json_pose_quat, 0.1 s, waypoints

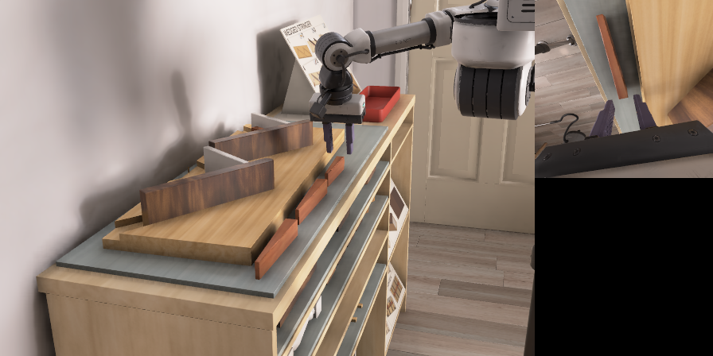R 551 -258 62, 0 -25 -97, 100 1 0, 34. Base. Camera 227 1092 477, 33 -89 -33, -94 -33 -3
{"arm": {"position": [0.551, -0.258, 0.062], "rotation": [0.090, 0.700, 0.703, -0.088], "gripper": 0.034}, "base": [0.000, 0.000, 0.000]}

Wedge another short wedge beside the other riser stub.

{"arm": {"position": [0.551, -0.259, 0.039], "rotation": [0.093, 0.697, 0.705, -0.089]}}
